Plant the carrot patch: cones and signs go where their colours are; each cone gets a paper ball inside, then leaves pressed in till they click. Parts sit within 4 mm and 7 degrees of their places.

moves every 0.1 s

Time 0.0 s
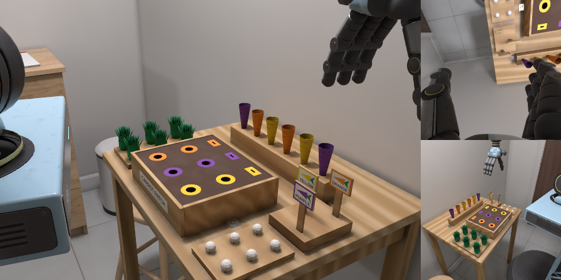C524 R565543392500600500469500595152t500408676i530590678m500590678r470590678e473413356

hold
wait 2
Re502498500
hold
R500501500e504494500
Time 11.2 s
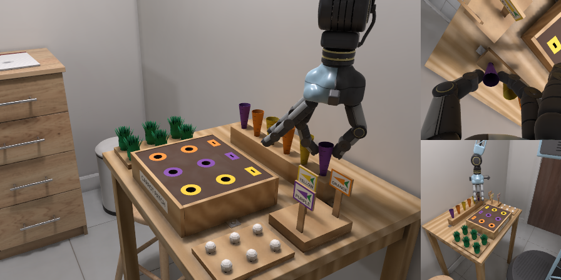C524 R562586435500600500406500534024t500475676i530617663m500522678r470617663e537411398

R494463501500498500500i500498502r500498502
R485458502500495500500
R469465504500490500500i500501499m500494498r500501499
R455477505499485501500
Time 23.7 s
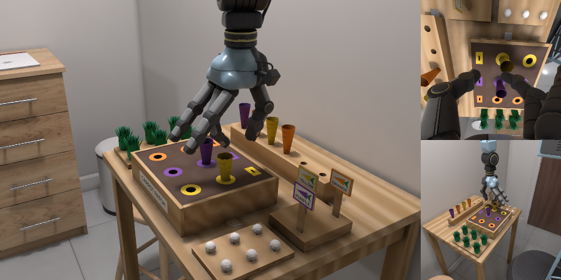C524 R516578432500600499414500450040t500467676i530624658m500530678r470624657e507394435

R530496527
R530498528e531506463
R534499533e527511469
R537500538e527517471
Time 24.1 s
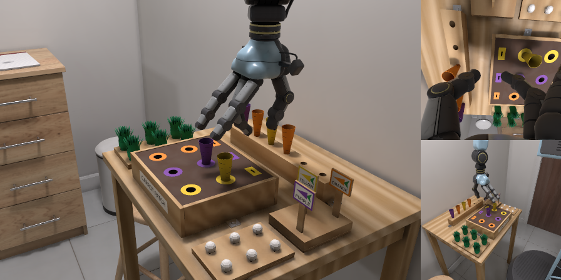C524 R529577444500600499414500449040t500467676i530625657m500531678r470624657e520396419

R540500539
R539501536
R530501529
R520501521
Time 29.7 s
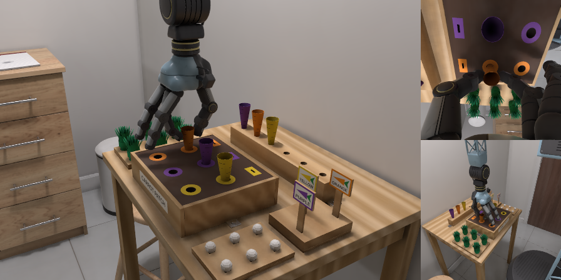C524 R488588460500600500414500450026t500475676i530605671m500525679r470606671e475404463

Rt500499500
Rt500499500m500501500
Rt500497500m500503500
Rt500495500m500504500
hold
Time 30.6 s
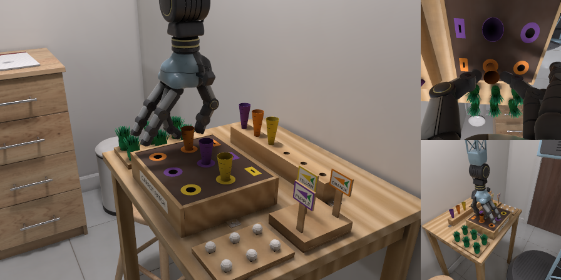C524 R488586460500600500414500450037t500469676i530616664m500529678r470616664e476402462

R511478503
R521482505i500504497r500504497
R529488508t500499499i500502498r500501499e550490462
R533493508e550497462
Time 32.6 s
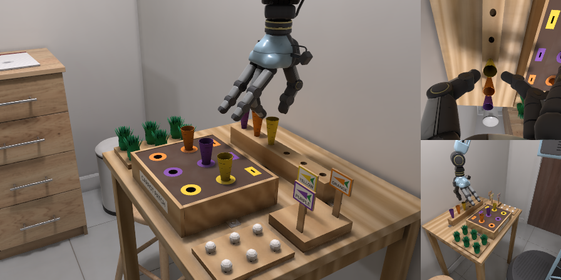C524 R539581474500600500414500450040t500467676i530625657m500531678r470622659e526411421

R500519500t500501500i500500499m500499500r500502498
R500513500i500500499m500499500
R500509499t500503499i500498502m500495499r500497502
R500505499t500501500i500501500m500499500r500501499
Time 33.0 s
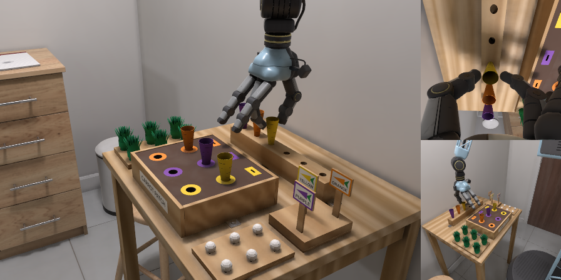C524 R539587474500600500414500449037t500468675i530624657m500528678r470624658e527416423

R500502499t500504500m500496500r500501499
Rm500497501
R500500500t500504501
Rt500504500m500496500
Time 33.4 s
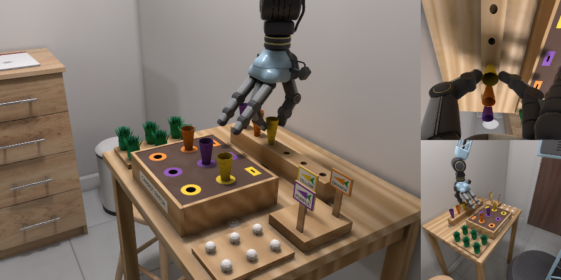C524 R539588474500600500414500450029t500472676i530625657m500524678r470624657e527416423

Rt500504500m500495500
Rt500505500m500495500
Rt500502500m500496499r500499501
Rt500503499i500496503m500494498r500494505
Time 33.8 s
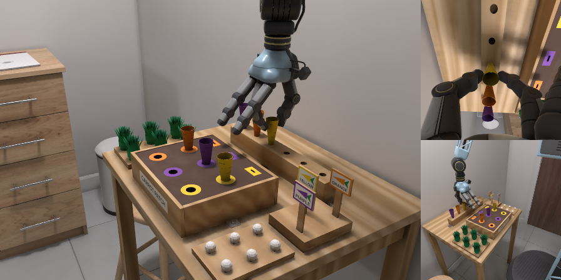C524 R539588474500600500414500450025t500474676i530625657m500523679r470624657e527416423

R500495500i500493506m500494497r500493506
R500484500t500505498i500493506m500492497r500492506
R499470498i500492506m500493498r500492506
R497457496i500493505r500492506
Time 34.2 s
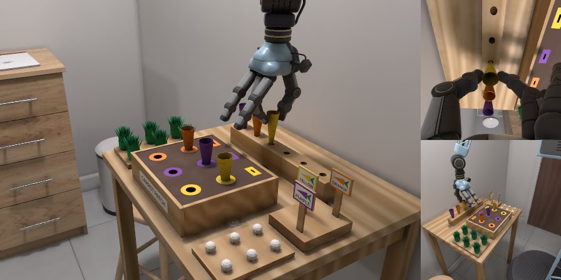C524 R539582474500600500414500450024t500474676i530617663m500522678r470616664e526411421

R490453488t500505499i500494504r500492505
R481456477i500494504r500492505
R473465466i500494504
R469473461e480458492
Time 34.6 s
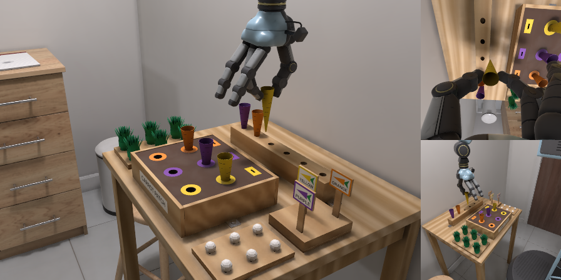C524 R533565466501600500414501450024t500475676i530609669m500522678r470607670e521393415

R466480458i500496502
R465485457
R465488456
R465492454
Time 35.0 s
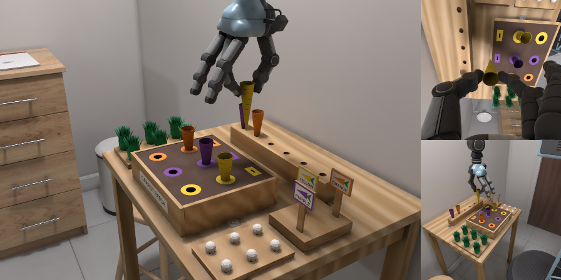C524 R519558449501600501414501450024t500475676i530605671m500522678r470606670e511379416

R466496457
R469500462
R472502466
R472506465e467504539
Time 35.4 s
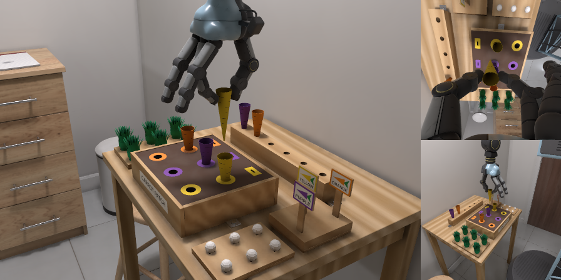C524 R506557433500600501414501450024t500475676i530605671m500522678r470606671e498373426

R471510464e471512540
R472516465e476523542
R475524467e481536545
R480528473e487542542
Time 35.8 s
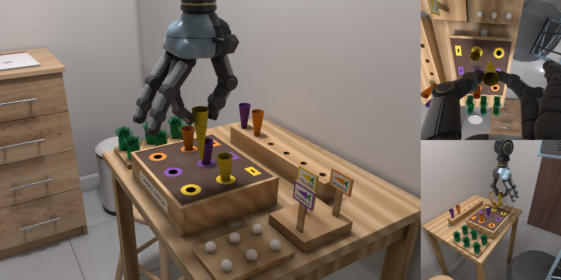C524 R495563419500600501414500450024t500475676i530605671m500522678r470606671e488382443

R487525482e493538531
R494517492e496525519
R498508496e498512508
Re499503502
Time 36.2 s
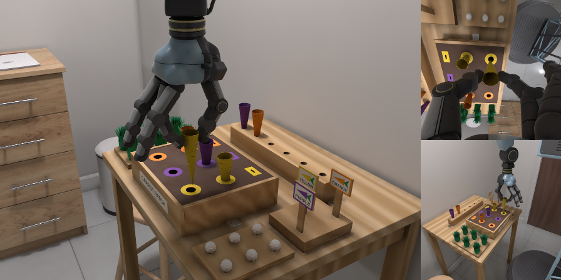C524 R491571414500600500414500450024t500475676i530605671m500522678r470606671e486393452

hold
hold
R499512501e500514508
R498524501e501529515
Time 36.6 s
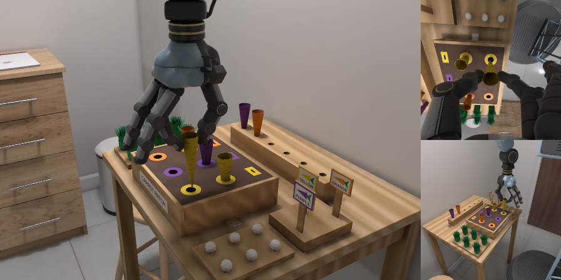C524 R491574414500600500414500450024t500475676i530605671m500522678r470606671e486395453

R498534501e502541520
R499535501e502542518
R500529499e502535514
R500518499t500503499m500494498e501522508
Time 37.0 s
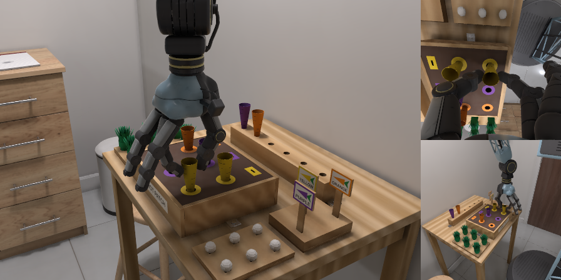C524 R491586414500600500414500450024t500475676i530605671m500522678r470606671e487411460

R500508500t500501500m500498500e500510504
R499504500t500499500m500501500e499505502
R500501500e499502501
Rt500499500m500501500
Rt500499500m500501500
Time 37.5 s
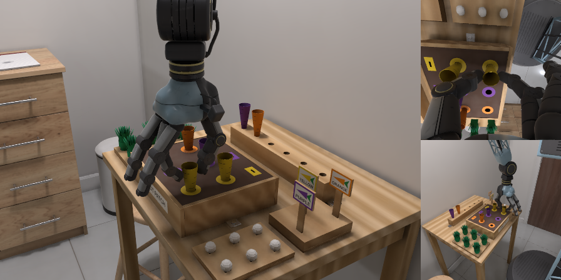C524 R491588414500600500414500450028t500473676i530605671m500524679r470606671e487413461

Rt500497500m500503500
Rt500496500m500504500
Ri500503498r500503498
R500498500t500499500i500511493m500501500r500511493
R500494500t500497500i500513491m500503500r500513491e500493497
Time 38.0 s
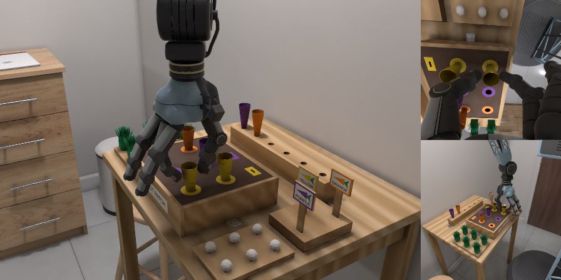C524 R491588414500600500414500450035t500470676i530608669m500528679r470609669e487413461

R500488500i500514490r500513491e500485495
R502480502i500510492r500509493e499475491
R506475509m500502499r500506495e500466486
R514476525r500503497e504460479
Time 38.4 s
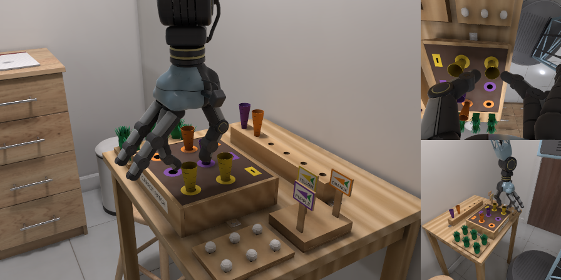C524 R492581416500600500414500450039t500468676i530623659m500530679r470622659e486404457

R521481538i500502498r500502498e511462473
R527488547e518470470
R528493549r500501499e525479469
R528496550e529488470
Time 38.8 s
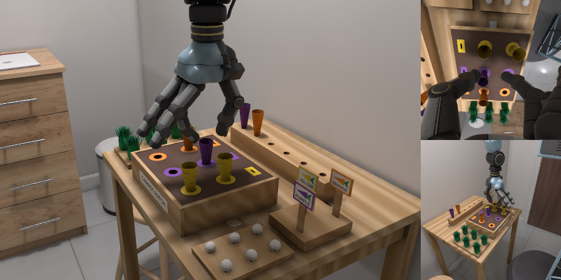C524 R501575433500600500414500450040t500467676i530624657m500531678r470624657e492392446

R528498549e531495471
R528499549e532502472
R528501549e531508475
R527502550e528513480
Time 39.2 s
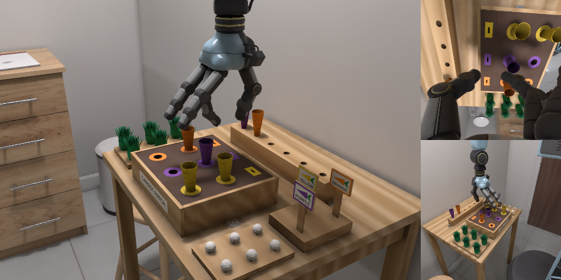C524 R512574452500600499414500450040t500467676i530625657m500531678r470624657e505392435

R528502551e526518484
R527503550
R527503549
R526504546
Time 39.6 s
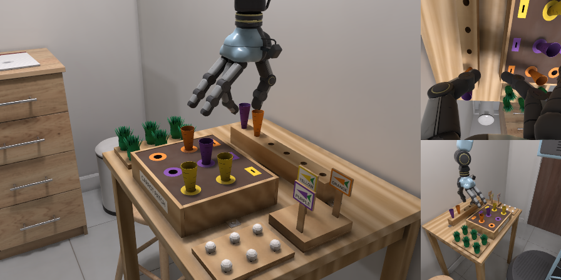C524 R523575473500600499414499450040t500467676i530625657m500531678r470624657e514400430

R524504541
R518503531
R511502520
R505501510
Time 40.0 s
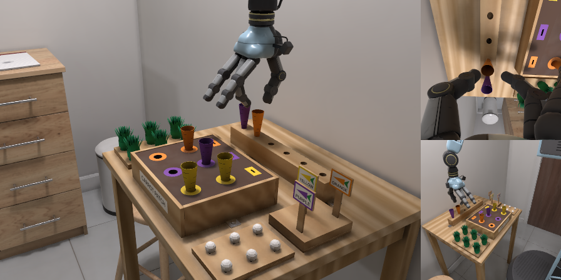C524 R531577486500600499414499450040t500467676i530625657m500531678r470624657e518408430

hold
hold
hold
R500510500
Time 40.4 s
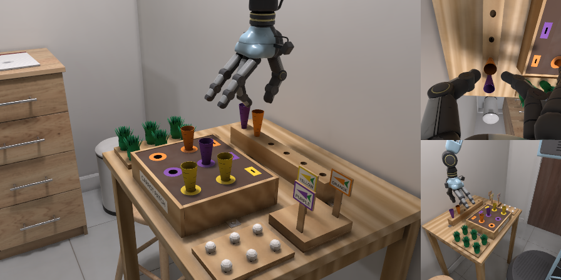C524 R532577487500600500414500450040t500467676i530625657m500531678r470624657e518408431

R500520500m500499500
R500524500
R500519500t500503499
R499513500t500502499m500499500
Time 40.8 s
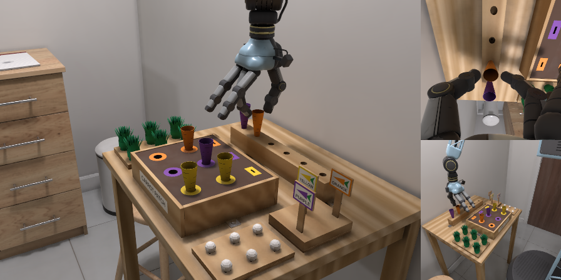C524 R532585487500600500414500450039t500468676i530625657m500530678r470624657e519415433

R499509499t500504499i500497503m500495499r500496504
R501505500t500503500i500500501m500498500r500501500
R501503500t500504500m500496500
R500501500t500504501i500501499m500497501
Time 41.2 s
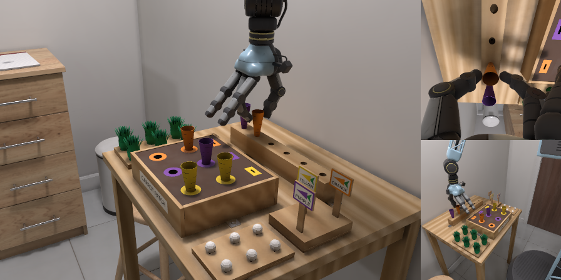C524 R532587487500600500414500450033t500471675i530624657m500527678r470624657e519417434

Rt500504500m500496500
Rt500504500m500496500r500501499
Rt500505500m500495500
Rt500501500m500499500
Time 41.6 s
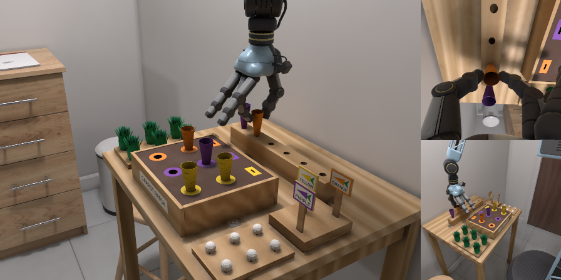C524 R532588487500600500414500450026t500475676i530624657m500524678r470623658e519417434

Rt500502499i500497502m500495498r500499500
Rt500503499i500493506m500494498r500496503
R500495500t500505499i500492506m500493498r500495504
R500485500i500493505r500497503
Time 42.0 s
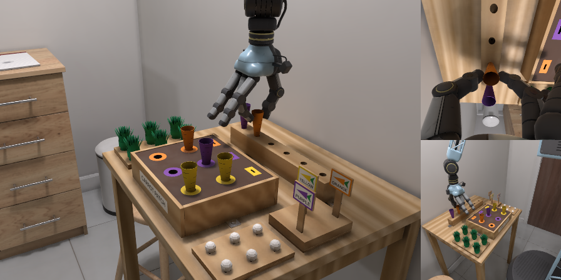C524 R532587487500600500414500450025t500475676i530619661m500523678r470616665e519417434

R499471499i500492506r500499501
R496459497
R487455491i500495504r500499500
R475459484i500494504r500499501
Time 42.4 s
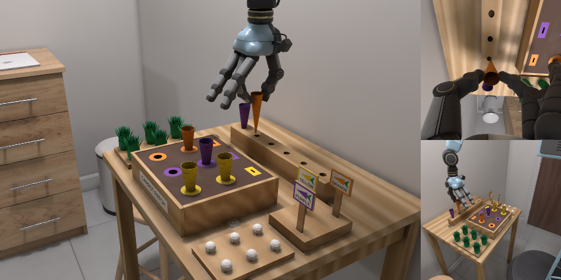C524 R530573486501600500414501449024t500476676i530612667m500523678r470614666e517404430

R464466478i500494504
R459472475r500496502
R457476474r500498501e470462504
R455480472e468466507
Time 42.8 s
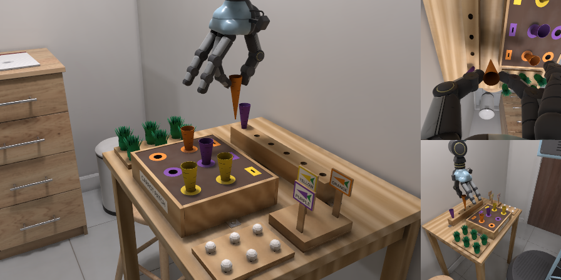C524 R514561476501600501414501450024t500476676i530606671m500523678r470611668e507387429

R454484472r500496502
R453488471
R454492471
R453496471r500497502
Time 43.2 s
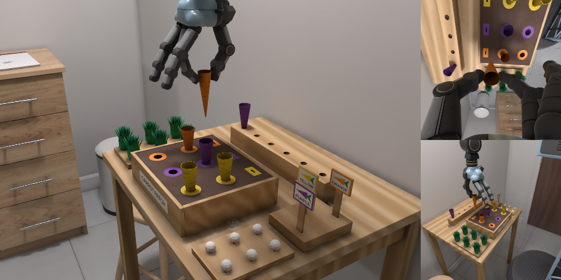C524 R496556465501600501414501450024t500476676i530606671m500523678r470607670e492375434

R456502473
R462508476
R466513479
R471521481
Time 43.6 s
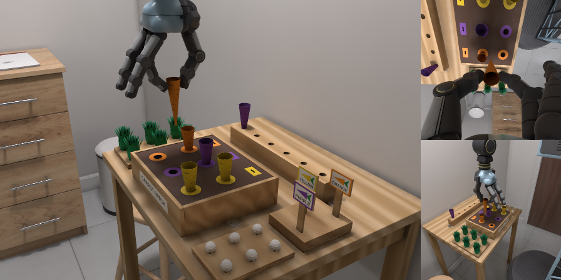C524 R480558455500600501414500450024t500476676i530606671m500523678r470606671e474374446

R474529484
R481530488
R489525493
R495515496
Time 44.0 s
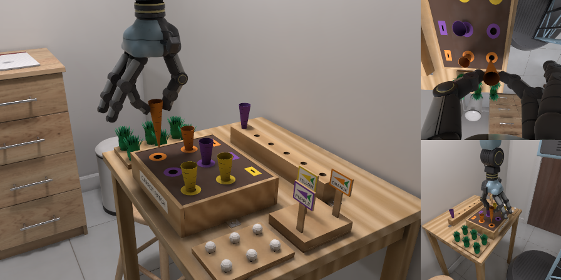C524 R471569450500600500414500450024t500476676i530606671m500523678r470605671e461386460

R499507498
hold
hold
R500501500
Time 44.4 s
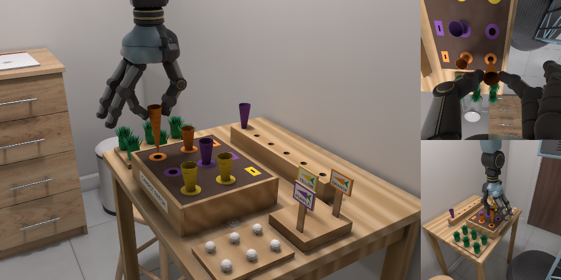C524 R471571450500600500414500450024t500476676i530606671m500523678r470605671e460388461

R500511500
R499523501
R499534501e493537521
R500536501e492539521
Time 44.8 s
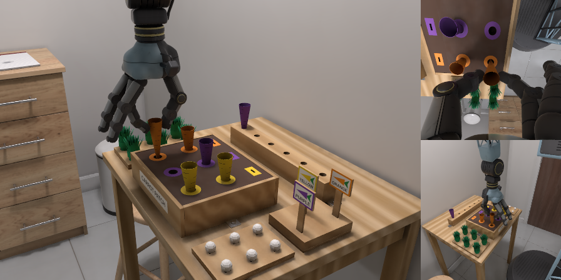C524 R471581450500600500414500450024t500476676i530606671m500523678r470605671e458396466

R500529500e496532515
R500518499t500503499m500495499e497520509
R500508500t500501500m500498500e497510505
R500503499t500499500m500501500e497504503
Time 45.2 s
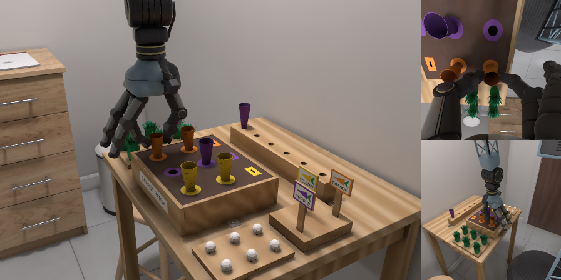C524 R471588450500600500414500450025t500476676i530606671m500524678r470605671e457406471

Re499501501
Rt500499500
R500500500t500499500m500501500
Rt500496500m500503500
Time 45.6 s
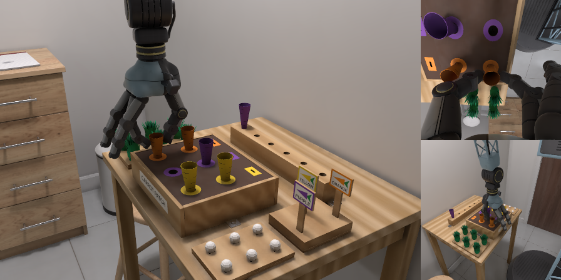C524 R471588450500600500414500450028t500474676i530606671m500525678r470605671e457406471

Rt500495500m500504500
Ri500503498m500503500r500503498
R500498499t500498500i500511493m500500499r500511493
R500493499t500497500i500515490m500503500r500515490e500493497
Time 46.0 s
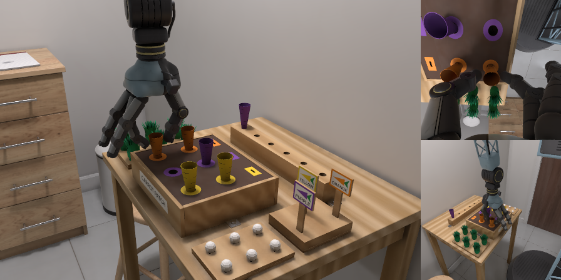C524 R471587450500600500414500450035t500470676i530612667m500528678r470611667e457406471

R501487500i500514490m500502500r500514490e503486493
R503479503i500509493r500509493e506476488
R508475508i500505495m500501500r500505495e514471482
R520476519r500503497e531470475
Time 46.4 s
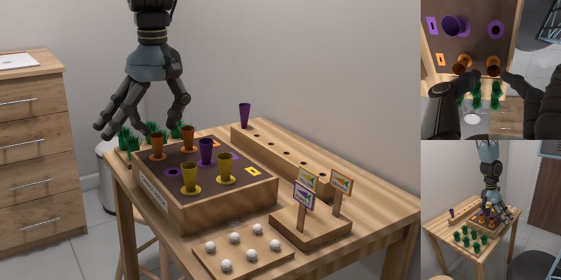C524 R473579452500600500414500450039t500468676i530622660m500530678r470622660e459398467

R530482528i500503497r500503497e547476470
R537488534500500500500i500503497e556485468
R538493535i500503497e557494468
R538496536i500503497r500505496e556502468
